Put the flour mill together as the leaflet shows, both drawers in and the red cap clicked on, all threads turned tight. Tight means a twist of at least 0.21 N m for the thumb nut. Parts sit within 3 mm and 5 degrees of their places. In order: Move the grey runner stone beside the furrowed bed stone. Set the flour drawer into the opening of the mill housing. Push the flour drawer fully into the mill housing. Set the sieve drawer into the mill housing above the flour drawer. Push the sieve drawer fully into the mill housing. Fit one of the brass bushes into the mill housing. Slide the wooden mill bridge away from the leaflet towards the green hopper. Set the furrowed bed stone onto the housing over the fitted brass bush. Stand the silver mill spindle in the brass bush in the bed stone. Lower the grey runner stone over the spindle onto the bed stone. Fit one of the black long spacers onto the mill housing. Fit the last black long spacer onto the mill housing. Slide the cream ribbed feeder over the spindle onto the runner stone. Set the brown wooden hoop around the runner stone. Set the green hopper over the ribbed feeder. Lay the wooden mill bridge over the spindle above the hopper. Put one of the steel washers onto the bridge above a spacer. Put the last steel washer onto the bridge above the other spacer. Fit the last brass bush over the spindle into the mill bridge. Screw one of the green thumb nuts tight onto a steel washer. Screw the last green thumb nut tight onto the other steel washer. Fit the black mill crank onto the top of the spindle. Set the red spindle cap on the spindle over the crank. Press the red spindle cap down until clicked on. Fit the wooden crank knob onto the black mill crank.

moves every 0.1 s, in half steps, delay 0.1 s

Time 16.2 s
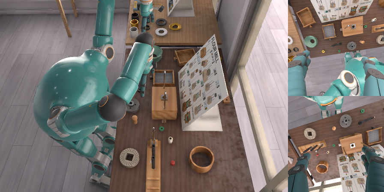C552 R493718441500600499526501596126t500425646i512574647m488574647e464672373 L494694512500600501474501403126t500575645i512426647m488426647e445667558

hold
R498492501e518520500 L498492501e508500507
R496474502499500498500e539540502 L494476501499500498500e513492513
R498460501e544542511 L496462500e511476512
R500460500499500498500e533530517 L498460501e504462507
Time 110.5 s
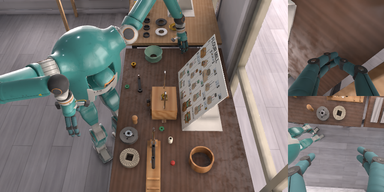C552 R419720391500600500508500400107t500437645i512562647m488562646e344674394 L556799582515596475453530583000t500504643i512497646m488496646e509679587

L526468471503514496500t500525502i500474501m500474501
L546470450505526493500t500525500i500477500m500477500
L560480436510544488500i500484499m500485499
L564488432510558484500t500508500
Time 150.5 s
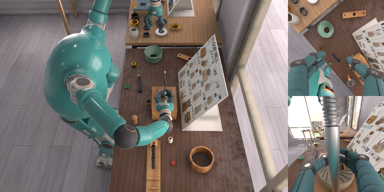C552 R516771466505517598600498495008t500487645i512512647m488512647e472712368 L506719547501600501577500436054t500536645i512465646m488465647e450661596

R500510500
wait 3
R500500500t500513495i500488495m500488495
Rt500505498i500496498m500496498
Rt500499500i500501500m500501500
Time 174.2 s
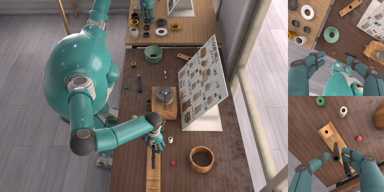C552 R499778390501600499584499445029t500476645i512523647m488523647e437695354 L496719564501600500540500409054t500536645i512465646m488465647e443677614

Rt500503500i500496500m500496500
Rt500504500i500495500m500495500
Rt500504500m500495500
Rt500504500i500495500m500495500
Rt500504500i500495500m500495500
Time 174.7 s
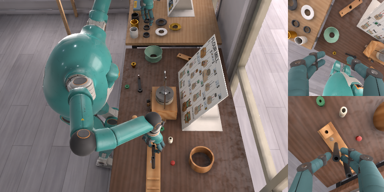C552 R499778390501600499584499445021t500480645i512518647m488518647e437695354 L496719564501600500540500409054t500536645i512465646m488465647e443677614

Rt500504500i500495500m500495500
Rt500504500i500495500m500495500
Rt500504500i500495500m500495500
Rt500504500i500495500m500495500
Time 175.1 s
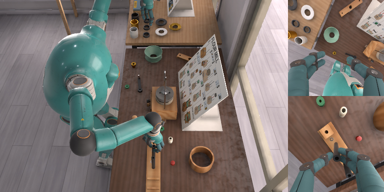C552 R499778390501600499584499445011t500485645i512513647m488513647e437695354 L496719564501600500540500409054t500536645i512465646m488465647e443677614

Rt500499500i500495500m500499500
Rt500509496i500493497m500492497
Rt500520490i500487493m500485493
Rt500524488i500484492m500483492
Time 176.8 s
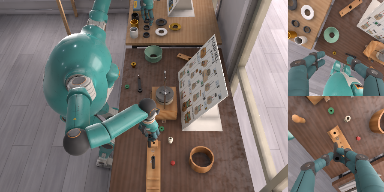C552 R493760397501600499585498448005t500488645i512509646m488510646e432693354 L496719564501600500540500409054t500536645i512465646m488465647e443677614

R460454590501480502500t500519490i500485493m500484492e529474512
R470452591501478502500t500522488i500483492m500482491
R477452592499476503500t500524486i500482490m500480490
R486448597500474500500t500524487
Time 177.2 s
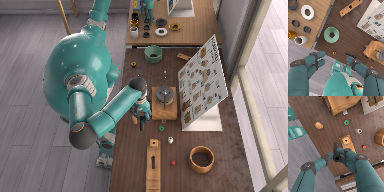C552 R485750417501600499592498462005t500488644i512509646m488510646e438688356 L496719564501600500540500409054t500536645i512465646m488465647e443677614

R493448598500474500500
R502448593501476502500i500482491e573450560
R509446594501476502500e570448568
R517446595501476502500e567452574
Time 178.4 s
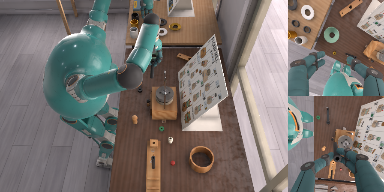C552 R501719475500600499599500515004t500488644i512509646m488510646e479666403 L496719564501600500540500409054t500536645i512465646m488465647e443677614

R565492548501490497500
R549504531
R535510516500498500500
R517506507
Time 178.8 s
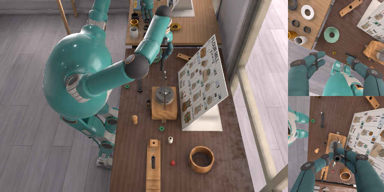C552 R515718486501600499598500522004t500488644i512509646m488510646e484667417 L496719565501600500540500409054t500536645i512465646m488465647e443677614

hold
R500498500501500497500
hold
R500500500
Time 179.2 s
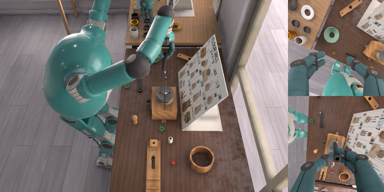C552 R516718486501600500597499523004t500488644i512509646m488510646e485668418 L496719564501600500540500409054t500536645i512465646m488465647e443677614

R503508501501500493500
R504514503501502488500
R501516502503502492500
R501514502501500497500
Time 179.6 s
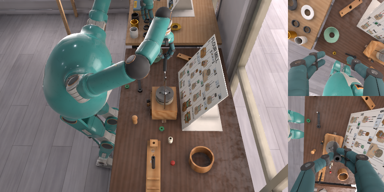C552 R517719486506600500597495522004t500488644i512509646m488510646e485668417 L496719564501600500540500409054t500536645i512465646m488465647e443677614

R502514499
R500514500
R500510500
hold
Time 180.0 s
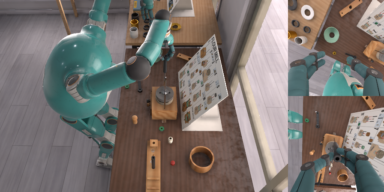C552 R517723487507600500597493522004t500488644i512509646m488510646e485669417 L496719564501600500540500409054t500536645i512465646m488465647e443677614

hold
hold
R500518500
R500538500
R502550499
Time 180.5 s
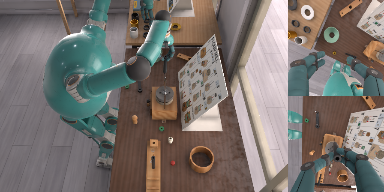C552 R517724487507600500597493522004t500488644i512509646m488510646e486670416 L496719564501600500540500409054t500536645i512465646m488465647e443677614

R503552501e507514496
R500554500
R500552500
R503552501
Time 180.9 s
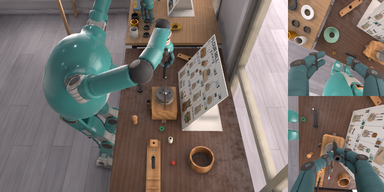C552 R517736487507600500597494522004t500488644i512509646m488510646e488674416 L496719564501600500540500409054t500536645i512465646m488465647e443678614

R503554501
R503554501
R503554501
R504550500
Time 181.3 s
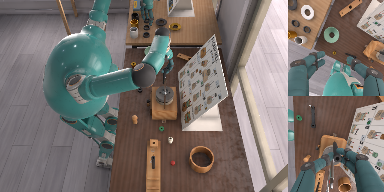C552 R517747487506600500597494522004t500488644i512509646m488510646e491679415 L496719564501600500540500409054t500536645i512465646m488465647e443678614

R504542500e508514503
R504532500e504508503
R504518500
R504510500
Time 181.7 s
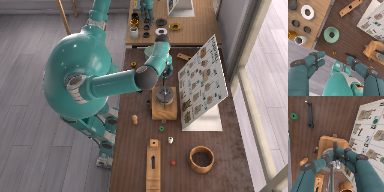C552 R517756487506600500597494522004t500488644i512509646m488510646e493682416 L496719564501600500540500409054t500536645i512465646m488465647e443677614

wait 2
R504500500
Rt500518491i500486494m500484492
Rt500506498i500495499m500494498
Rt500499500i500501500m500501500
Rt500498500i500502500m500502500
R502500499t500498500i500503500m500504500
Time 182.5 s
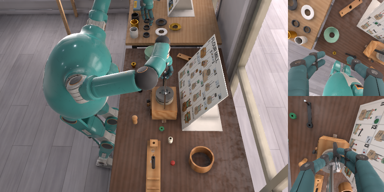C552 R517757487507600501597493522008t500485645i512510646m488511646e493683416 L496719564501600500540500409054t500536645i512465646m488465647e443677614

Rt500497500i500504500m500504500
Rt500491500i500511500m500511500
Rt500490500
Rt500495500
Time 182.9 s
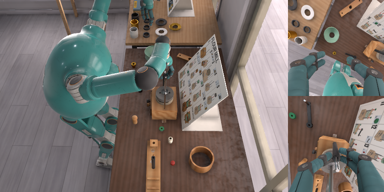C552 R517758487507600501597493522017t500481645i512515646m488515646e493683416 L496719564501600500540500409054t500536645i512465646m488465647e443677614

hold
hold
hold
R498478501
R496452500
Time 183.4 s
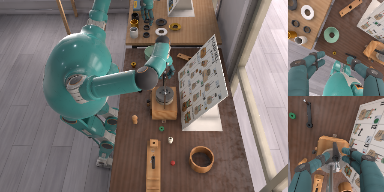C552 R517757487507600501597493522029t500476645i512522646m488523646e493683416 L496719564501600500540500409054t500536645i512465646m488465647e443677614

R496426497500502500500
R500410491500504500500
R505404475500510500500e472458480
R510410457501516502500e468458472
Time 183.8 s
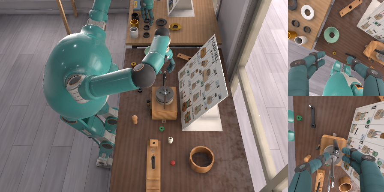C552 R517743486507600501598493521029t500476645i512522646m488523646e490677414 L496719564501600500540500409054t500536645i512465646m488465647e443677614

R514428430501522502500e469474453
R515452410499524503500e470490437
R511480398499526503500e470502428
R506500396501528502500e465508421
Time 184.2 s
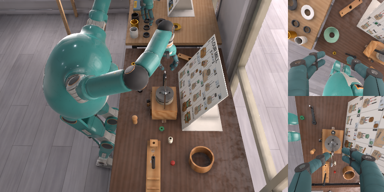C552 R519727472506600500600494506029t500476645i512522646m488523646e483671404 L496719564501600500540500409054t500536645i512465646m488465647e443677614

R501518392501530502500e461514419
R498530394501530502500e459518424
R495536397501530502500
R491542399499530503500
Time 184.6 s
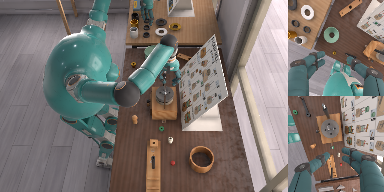C552 R520729449505600500599495484029t500476645i512522646m488523646e474674387 L496719564501600500540499409054t500536645i512465646m488465647e443677614

R488542401499528503500
R486546402501528502500
R483548405501528502500e444526443
R482550406501530502500e443524450
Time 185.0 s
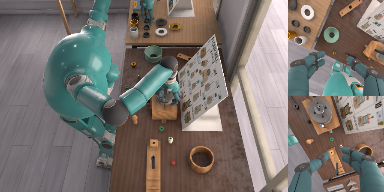C552 R518739427503600500593497463029t500476645i512522646m488523646e464681372 L496719564501600500540499409054t500536645i512465646m488465647e443677614

R479550410501530502500e441524454
R476552409501528502500
R474550408503526501500
R469552408503526501500
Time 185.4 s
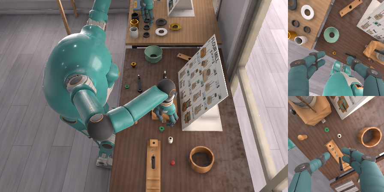C552 R513750406502600500582498443029t500476645i512522646m488523646e451686362 L496719564501600500540500409054t500536645i512465646m488465647e443677614

R465552413501524502500
R462550416501520502500
R462546425500516500500
R465540439500512500500
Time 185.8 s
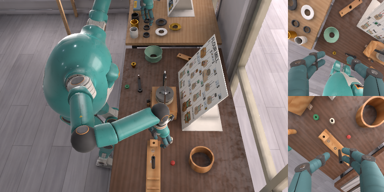C552 R505761386501600501571500429029t500476645i512522646m488523646e437692355 L496719564501600500540500409054t500536645i512465646m488465647e443677614

R473532460
R483522475
R492510488
hold
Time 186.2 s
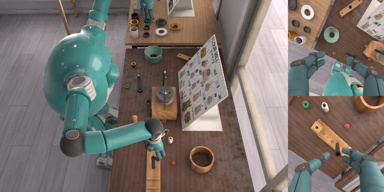C552 R499768376501600501567501426029t500476645i512522646m488523646e429694353 L496719564501600500540500409054t500536645i512465646m488465647e443677614

hold
R499514498497502499500
R497528495496502500500
R496534496
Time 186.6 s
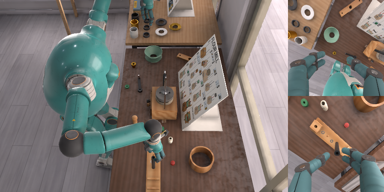C552 R499770376501600501567500425029t500476645i512522646m488523646e428695353 L496719564501600500540500409054t500536645i512465646m488465647e443677614

R499532498498500501500
R499526498
R502518499
R500510500
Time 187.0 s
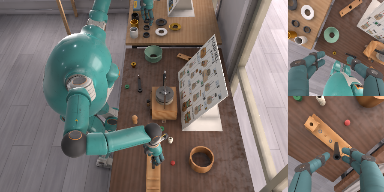C552 R498777375500600499566499425029t500476645i512522646m488523646e430695353 L496719564501600500540500409054t500536645i512465646m488465647e443677614

hold
hold
Rt500503500i500497500m500497500
Rt500504500m500496500
Ri500496500m500496500
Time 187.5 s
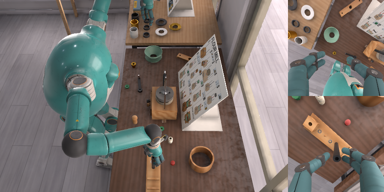C552 R498778375501600499566499425028t500477645i512522646m488522646e430695353 L496719564501600500540500409054t500536645i512465646m488465647e443677614

Rt500504500i500496500m500496500
Rt500504500m500496500
Ri500496500m500496500
Rt500504500m500496500
Rt500504500i500496500m500496500
Ri500496500m500496500
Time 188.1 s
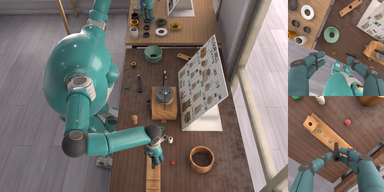C552 R498778375501600499566499425013t500484645i512515646m488515646e430695353 L496719564501600500540500409054t500536645i512465646m488465647e443677614

Rt500499500m500501500
Ri500496500m500501500
Rt500504499i500498500m500496499
Rt500515494i500491496m500488496
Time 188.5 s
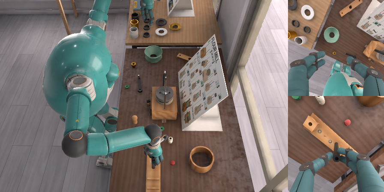C552 R498778375501600499566499425012t500484645i512512646m488514647e430695353 L496719564501600500540500409054t500536645i512465646m488465647e443677614

Rt500516493i500490495m500487495
Rt500512495i500492497m500489496
Rt500513494i500493497m500486494
Rt500516492i500491496m500484493
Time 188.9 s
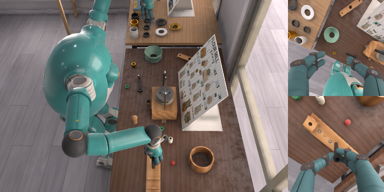C552 R498778375501600499566499425006t500488644i512508645m488513646e430695353 L496719564501600500540500409054t500536645i512465646m488465647e443677614

hold
Rt500517492i500491496m500483493
R500498500t500517492i500490496m500482492
R500484500t500518492
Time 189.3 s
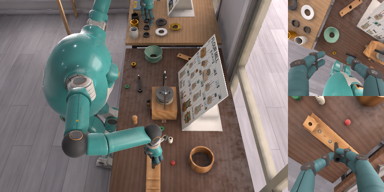C552 R498778375501600499566499425005t500489644i512508645m488513646e430695353 L496719564501600500540500409054t500536645i512465646m488465647e443677614

R500466500t500518491m500481492
R498458501i500490495m500480491
R499454503t500519490i500488494m500482492
R502452508
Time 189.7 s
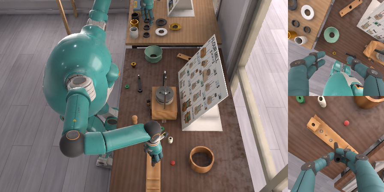C552 R498771375501600499566499425004t500489644i512507645m488513646e429695353 L496719564501600500540500409054t500536645i512465646m488465647e443677614

R504454516500498500500
R508448538500492500500
R514444563500484500500
R517440577500478500500
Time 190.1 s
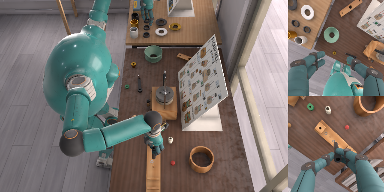C552 R500759381501600499569498428004t500489644i512507644m488513646e429694353 L496719564501600500540500409054t500536645i512465646m488465647e443677614

R517440581501474502500e549474518
R518440580498470501500
R518438580498468501500
R517442581501468502500
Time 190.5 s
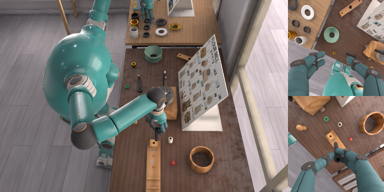C552 R503746399501600498583498444004t500489644i512507644m488513646e439689357 L496719564501600500540500409054t500536645i512465646m488465647e443677614

R518440580501468502500
R518440580500470500500
R519440582500470500500e554462544
R517442583500468500500e552460550
